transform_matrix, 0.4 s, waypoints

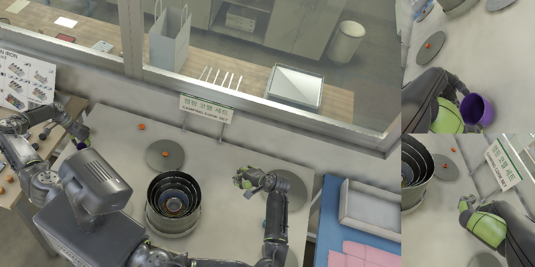R 520 -286 251, 0 -1 -100, 50 87 0, 3, tips 53 88 73, 21 83 125, 4 128 120, -13 80 122, -35 119 90. L 381 491 43, 0 -1 -100, -26 96 -1, 32, tips 15 -14 124, 15 -79 125, 6 -43 75, -10 -40 66, -21 -39 60. Base. Camera -200 -408 1441, 56 27 -78, 55 -83 9
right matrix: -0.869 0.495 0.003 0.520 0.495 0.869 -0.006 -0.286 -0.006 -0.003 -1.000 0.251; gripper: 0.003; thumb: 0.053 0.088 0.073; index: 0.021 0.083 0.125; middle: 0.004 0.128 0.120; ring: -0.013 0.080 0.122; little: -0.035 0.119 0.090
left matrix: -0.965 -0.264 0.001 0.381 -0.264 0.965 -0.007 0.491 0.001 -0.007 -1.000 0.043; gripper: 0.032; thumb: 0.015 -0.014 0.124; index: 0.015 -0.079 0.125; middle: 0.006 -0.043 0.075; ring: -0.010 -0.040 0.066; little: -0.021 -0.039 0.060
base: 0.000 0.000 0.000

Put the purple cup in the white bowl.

right matrix: -0.869 0.495 0.003 0.520 0.495 0.869 -0.004 -0.286 -0.005 -0.002 -1.000 0.251; index: 0.021 0.083 0.126
left matrix: -0.965 -0.264 0.001 0.381 -0.264 0.965 -0.007 0.492 0.001 -0.007 -1.000 0.050; gripper: 0.016; thumb: 0.016 -0.027 0.122; index: 0.016 -0.067 0.123; middle: 0.006 -0.043 0.070; ring: -0.010 -0.040 0.062; little: -0.020 -0.040 0.056
